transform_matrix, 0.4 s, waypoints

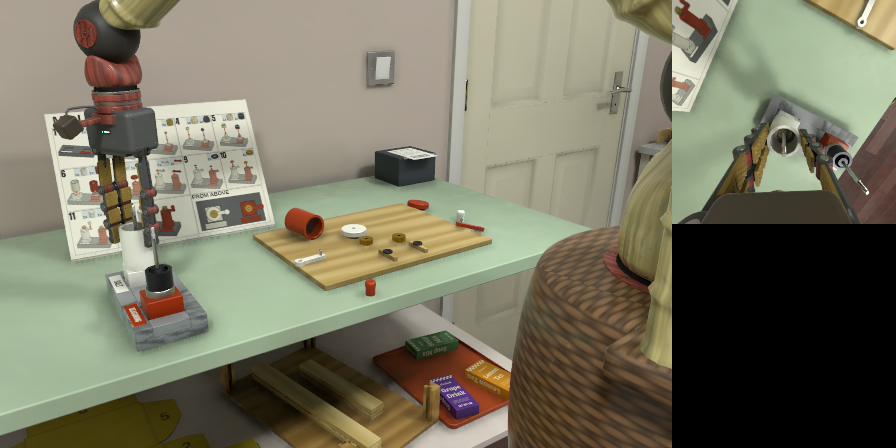R 643 391 970, 0 0 -100, -92 -40 0, 46. Camera -176 615 1253, 77 -55 -33, -59 -81 -2
matrix: 0.403 -0.915 0.005 0.643 -0.915 -0.403 -0.003 0.391 0.005 -0.003 -1.000 0.970; gripper: 0.046

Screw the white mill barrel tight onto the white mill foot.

matrix: 0.405 -0.915 -0.001 0.642 -0.914 -0.405 -0.008 0.390 0.007 0.004 -1.000 0.971; gripper: 0.042
